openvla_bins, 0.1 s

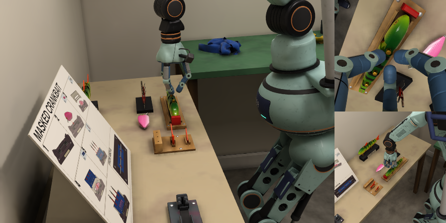R 19 -71 1371, 5 93 38, -99 9 -7, 13, tips 0 -15 147, 12 7 146, -13 7 146. Base. Camera 1398, -6 -92 -38

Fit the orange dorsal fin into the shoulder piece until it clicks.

131 138 114 128 128 128 39 128 128 128 128 128 128 128 128 128 128 128 128
